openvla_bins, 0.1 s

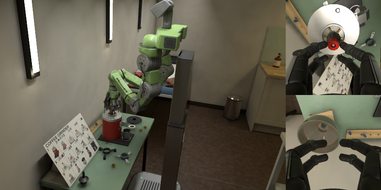R -251 36 2114, -31 84 44, -26 37 -89, 24, tips 18 -20 130, 18 20 131, -18 20 131, -18 -20 131. L -244 103 1813, -15 94 30, 76 30 -57, 26, tips 18 21 147, 18 -21 147, -18 -20 147, -18 20 147. Base. Camera 1811, 7 -92 -40

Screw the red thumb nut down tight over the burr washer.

128 128 128 128 128 128 48 128 128 128 128 128 128 128 128 128 128 128 128 129 129 128 128 123 126 52 128 128 128 128 128 128 128 128 128 128 128 128 128 128 128
